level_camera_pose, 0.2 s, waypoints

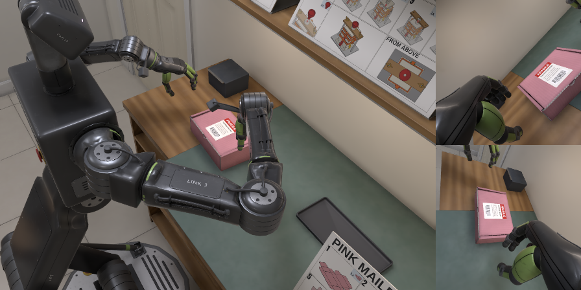R 59 910 899, -10 99 -11, 10 12 99, 30, tips 15 25 124, 24 69 125, 6 70 125, -10 40 66, -22 39 60. L -127 936 1170, 22 98 2, -95 22 -22, 59, tips 15 -10 124, 21 -84 126, 4 -83 126, -13 -84 122, -27 -86 109. Base. Camera 1893, -1 72 70, 100 1 0
R515727475490599489510512599030t500500500i500500500m500500500r500500500l500500500 L468734543522598502405522478059t500500500i500500500m500500500r500500500l500500500 B500500500

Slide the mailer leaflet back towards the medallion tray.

R527718455483597484529520594031r500499500l500500499 L462731545526597505405526484059m500499500
